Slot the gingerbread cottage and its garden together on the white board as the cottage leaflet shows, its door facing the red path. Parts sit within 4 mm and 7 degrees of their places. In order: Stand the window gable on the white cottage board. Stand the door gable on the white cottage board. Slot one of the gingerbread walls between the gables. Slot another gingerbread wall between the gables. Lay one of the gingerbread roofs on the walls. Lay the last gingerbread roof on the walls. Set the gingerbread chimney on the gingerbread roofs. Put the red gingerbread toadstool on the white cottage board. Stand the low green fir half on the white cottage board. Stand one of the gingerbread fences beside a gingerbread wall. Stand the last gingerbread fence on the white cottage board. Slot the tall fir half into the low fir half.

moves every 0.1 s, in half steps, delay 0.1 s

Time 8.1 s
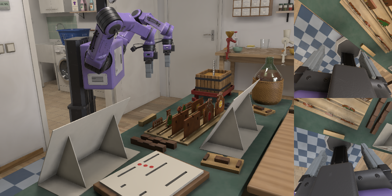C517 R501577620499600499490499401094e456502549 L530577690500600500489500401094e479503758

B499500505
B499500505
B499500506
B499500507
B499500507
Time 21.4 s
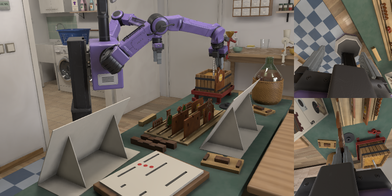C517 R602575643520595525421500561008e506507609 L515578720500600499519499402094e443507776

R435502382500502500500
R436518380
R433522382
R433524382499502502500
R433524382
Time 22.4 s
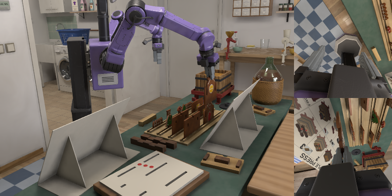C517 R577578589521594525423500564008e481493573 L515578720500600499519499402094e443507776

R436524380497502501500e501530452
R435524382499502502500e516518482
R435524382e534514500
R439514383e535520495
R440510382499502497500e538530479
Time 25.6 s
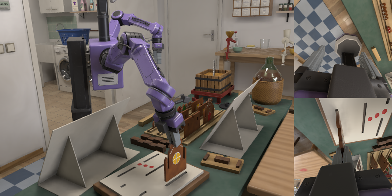C517 R522608474523594524428500570008e478523542 L515578720500600499519499402094e443507776

hold
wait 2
R466540546
R463546543510500509500
R463546543
hold
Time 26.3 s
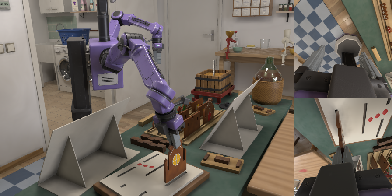C517 R522610474523594524428500570008e478524541 L515578720500600499519499402094e443507776

hold
hold
hold
R461532544509500511500
R461534542
hold
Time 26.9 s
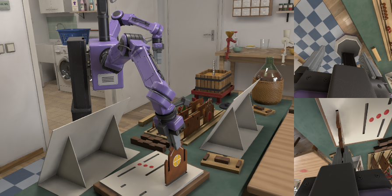C517 R523610474523594524429500570008e478524541 L515578720500600499519499402094e443507776

hold
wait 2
R454536544
R452542543
R452546543508500513500
R453546541
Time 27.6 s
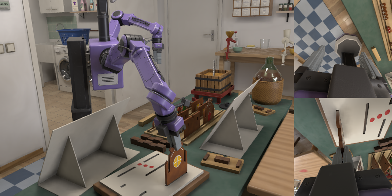C517 R523611474524594524428500570008e478525540 L515578720500600499519499402094e443507776

R451544541
R449542540
hold
hold
hold
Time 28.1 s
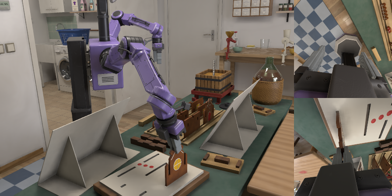C517 R523614474524594524428500570008e478527540 L515578720500600499519499402094e443507776

hold
R448534538506502515509
hold
hold
hold
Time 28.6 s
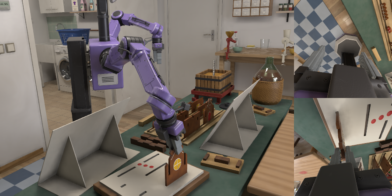C517 R523615474523594524429500570017e478527540 L515578720500600499519499402094e443507776

hold
hold
L496500511
hold
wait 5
R448512538508500513500
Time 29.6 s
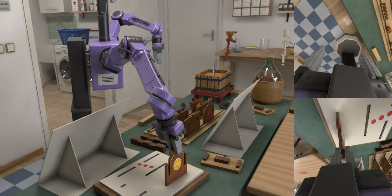C517 R523614474523594523429500570017e478527540 L515578720500600499519499402094e443507776

R450494538509498511500
R462470551510498509500
R479456571510496508500
R494464597508496509500
R510482623505496510500
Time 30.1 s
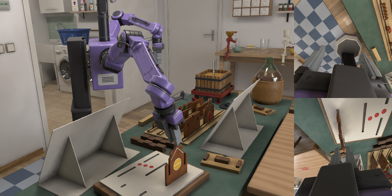C517 R522603474524595522429502570017e478521542 L515578720500600499519499402094e443507776

R531504645503496509500
R541514652501496509500
R542518648501496509500
R542514644499496508500
R542510638499496508500
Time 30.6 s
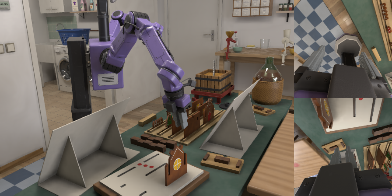C517 R530600495520596518427502569017e483504559 L515578720500600499519499402094e443507776

R545506634498496506500
R548504631496496505500
R546504631496496505500e560522547
R546504631496496505500e562526548
R547504629496498505500e560528547
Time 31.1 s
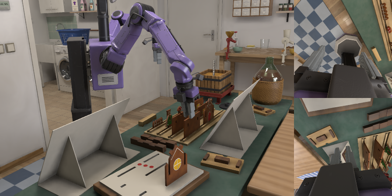C517 R542601524515598515426501567017e488496577 L515578720500600499519499402094e443507776

R551502628496498505500
R552500626494496504500
R552500626494496504500
R549500627494496504500
R549500627496496505500
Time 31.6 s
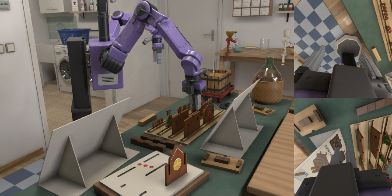C517 R553601551510599510424501565017e493494597 L515578720500600499519499402094e443507776

R549500627496496505500
R549500627496496505500
R549502627496498505500
R548502629496498505500
R550500630495496503500
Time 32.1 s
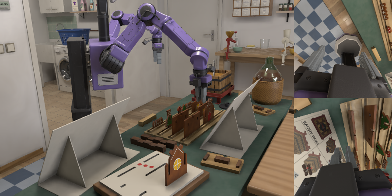C517 R564602577506600506423501564017e495497614 L515578720500600499519499402094e443507776

R548500629495496503500
R549500627495496503500e553564524
R549500627496496505500e556566516
R547504627496496505500e559564498
R543512619496496505500e564564485
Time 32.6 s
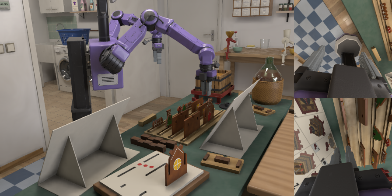C517 R576602603502600501422501562017e497504629 L515578720500600499519499402094e443507776

R536524604497498503500e565564475
R523534571e564558464
R510538539e560552458
R501528515e552542456
hold
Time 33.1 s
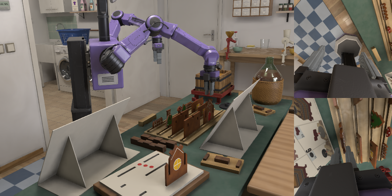C517 R582608619500600499421500561017e502511631 L515578720500600499519499402094e443507776

hold
hold
hold
R496500507500498500493
hold
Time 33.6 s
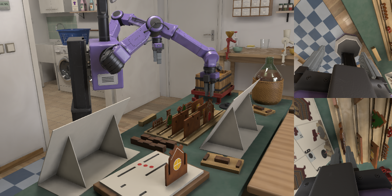C517 R582609619500600499421501561017e503512631 L515578720500600499519499402094e443507776

hold
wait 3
R494498506500500500503
R494498506500500500503
R496498507502500501495
hold
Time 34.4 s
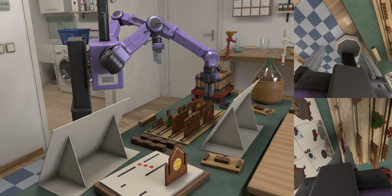C517 R582609619500600499421501561013e503512631 L515578720500600499519499402094e443507776

hold
hold
hold
hold
R494500506501500498512
hold
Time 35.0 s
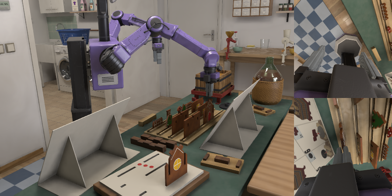C517 R583609619500600499421500561005e503512631 L515578720500600499519499402094e443507776

hold
hold
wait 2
R495512509
R495524509502498501500
R495536509
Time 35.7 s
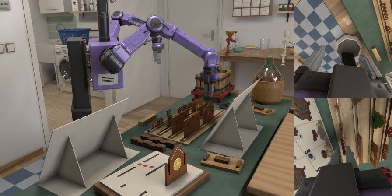C517 R582610619501600499421501561017e503512631 L515578720500600499519499402094e443507776

R496540507
R496538507
R494532506
R494520506
hold
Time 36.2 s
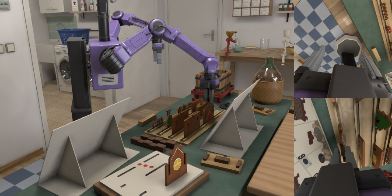C517 R582618619500600500420500561017e506516631 L515578720500600499519499402094e443507776

hold
hold
R496500507500500500491
hold
hold
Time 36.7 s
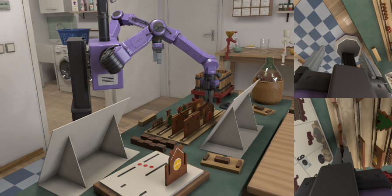C517 R582619619500600500421500561008e506517631 L515578720500600499519499402094e443507776

hold
R496482507
R496466507
R496444507
R493430508
R493406508
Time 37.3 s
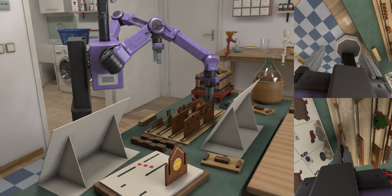C517 R582613619500600499421500561008e504514631 L515578720500600499519499402094e443507776

R492386504
R486372491502500501500
R474374475
R458394447502502501500
R443422423
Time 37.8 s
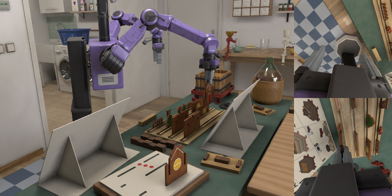C517 R580589616500600500421500561008e496503629 L515578720500600499519499402094e443507776

R431458402500502500500
R425484394499502502500e508482435
R424504389
R424510389499502502500
R423514389500502500500
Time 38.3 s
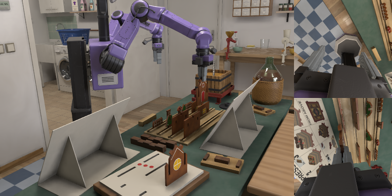C517 R567582593500600500422500563008e486493622 L515578720500600499519499402094e443507776

R422514391500504500500
R422514391
R424512389
R424512389500502500500
R425512387500504500500
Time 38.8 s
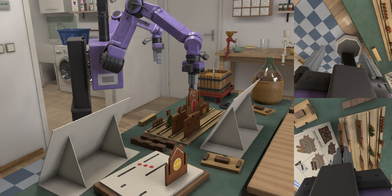C517 R551585567500600500423500564008e481488613 L515578720500600499519499402094e443507776

R423514389
R423514387
R423514387497502501500
R423514387497504501500
R423514387e546538397
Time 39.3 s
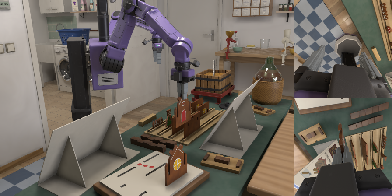C517 R535588542500600500425500566008e478485599 L515578720500600499519499402094e443507776

R424512385e552544399
R424512385497502501500e559552401
R424512385497504501500e557556396
R424512385e545560386
R424514385e544568384
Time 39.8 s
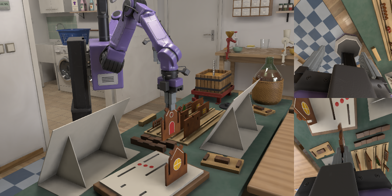C517 R521591519500600501427500568008e480488587 L515578720500600499519499402094e443507776

R425520387497502501500e543576381
R431532396497502501500e539582380
R446554419
R461574445
R477576474
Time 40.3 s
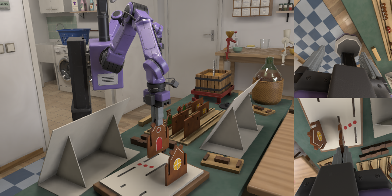C517 R507597495500600501428500569008e482495571 L515578720500600499519499402094e442507776

R489562490498500499500
R496536501
hold
hold
hold
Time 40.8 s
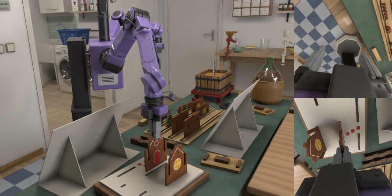C517 R505609491500600500428500570008e483501563 L515578720500600499519499402094e443507776

hold
hold
hold
R499498504
R499498502
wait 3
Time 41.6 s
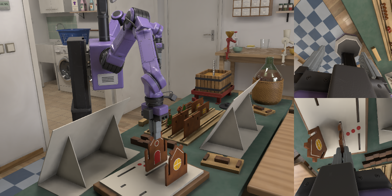C517 R505609491500600500428500570008e483501563 L515578720500600499519499402094e443507776

hold
R496506505499500502500
R496514505
R496514505
hold
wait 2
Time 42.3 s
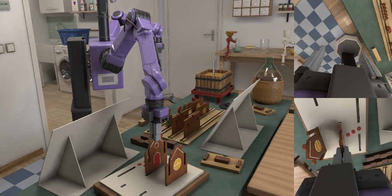C517 R505611491499600500429500570008e484502562 L515578720500600499519499402094e443507776

hold
R497500503
hold
hold
R497500503
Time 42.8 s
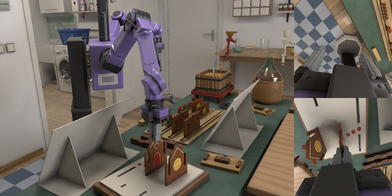C517 R505611491499600500429500570008e484502562 L515578720500600499519499402094e443507776

hold
hold
hold
R498500506
hold
R499500508
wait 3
R497500503
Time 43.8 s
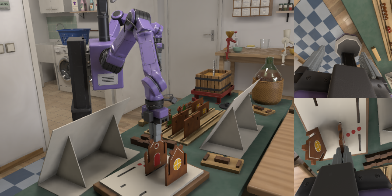C517 R505612491499600500429500570008e484502562 L515578720500600499519499402094e443507776

R495500503
hold
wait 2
R498504506
R498510506
R500514506
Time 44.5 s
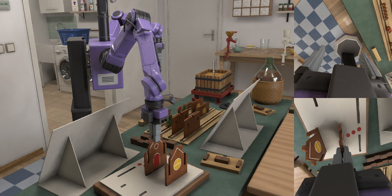C517 R504612490499600500429500570008e484502562 L515578720500600499519499402094e443507776

R501514504
R500512506
R498510506
hold
hold
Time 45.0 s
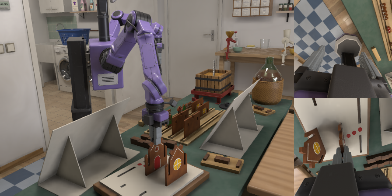C517 R505615491499600500429500570008e485504561 L515578720500600499519499402094e443507776

hold
hold
R498502506500498500509
hold
R498502506
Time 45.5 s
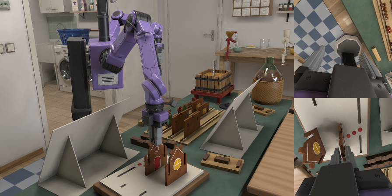C517 R505615491499600499429500570017e485504561 L515578720500600499519499402094e443507776

hold
hold
hold
hold
R499480504
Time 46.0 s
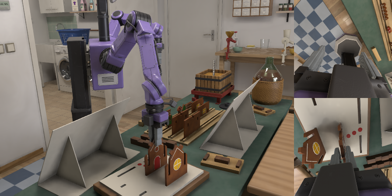C517 R505615491499600499428500570017e485504560 L515578720500600499519499402094e443507776

R498460506
R502434513
R508420526
R524428556
R539448586
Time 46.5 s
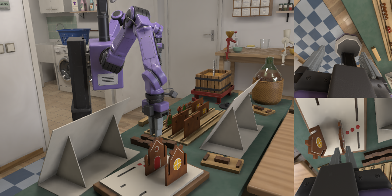C517 R506604493500600499428500570017e484499565 L515578720500600499519499402094e443507776

R553478610
R558498620500496500500
R559512624
R558516626
R558516626502496501500
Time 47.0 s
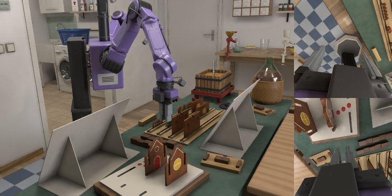C517 R517601516500600498427501569017e486492583 L515578720500600499519499402094e443507776

R558516626
R558516626
R558516626503498499500
R559516629503496499500
R559514629
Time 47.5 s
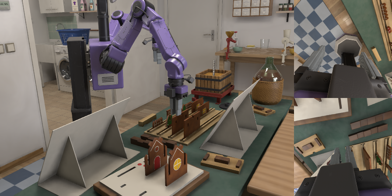C517 R530605542499600499426500568017e489491599 L515578720500600499519499402094e443507776

R559514629
R559514629503496499500
R561516629
R561516629
R561514629503498497500
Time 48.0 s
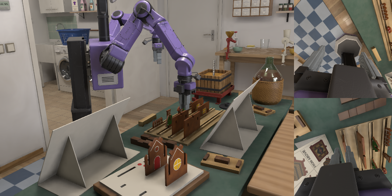C517 R543608568499600499425500566017e491493614 L515578720500600499519499402094e443507776

R559514629503496497500
R561514629
R561514631503496499500
R559516630e555550499
R559514630e558546483
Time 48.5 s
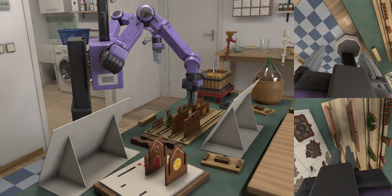C517 R556612594499600499423500564017e492499627 L515578720500600499519499402094e443507776

R559514629503498499500e562546472
R560514627503496499500e564552477
R560514627e568558478
R558514626e569566482
R557512628501498498500
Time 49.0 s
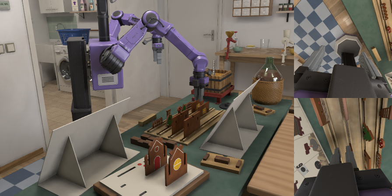C517 R569615620499600499422500563017e497506631 L515578720500600499519499402094e443507776

R556514625501496498500
R551524615
R543534600
R528542568503498499500
R513542538
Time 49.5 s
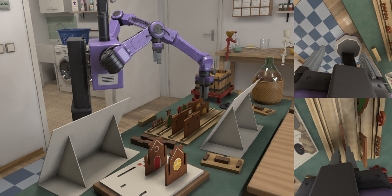C517 R581620645499600499421500562017e504519637 L515578720500600499519499402094e443507776

R501530515
hold
hold
R494500504
hold
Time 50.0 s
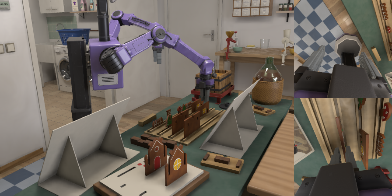C517 R582625647500600500421500561017e507525638 L515578720500600499519499402094e443507776

R494502504
R494512504
R492524504
R492534504
R494540504
R494536504
